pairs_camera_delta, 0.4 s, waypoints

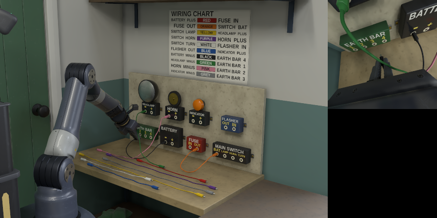R -130 133 2048, 43 61 66, 77 15 -63, 10. Base. Camera 1432, 0 -98 -22

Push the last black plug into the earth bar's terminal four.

position x=+32 y=+4 z=+5 rotation rx=-0.1 ry=+0.7 rz=+0.1 grip=-10 | base forward=+0 left=+0 turn_left=+0.0
